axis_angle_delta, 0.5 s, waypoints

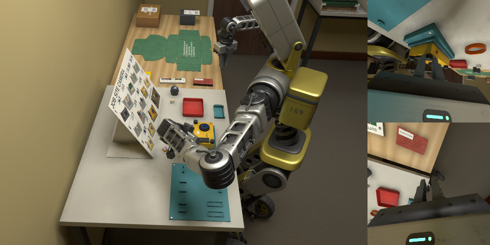R 360 -272 123, 0 0 -100, -50 -87 0, 14. L 251 238 75, -20 -68 -70, 96 -29 0, 17. Base. Camera -104 1038 942, 34 -66 -67, -87 -49 4

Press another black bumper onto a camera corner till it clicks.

right position: 0.0 0.0 0.0; rotation: -0.72 -0.53 -0.45 0.2
left position: 0.0 0.0 -0.2; rotation: -0.01 -0.63 0.78 0.7; gripper: 2.8
base: 0.0 0.0 0.0
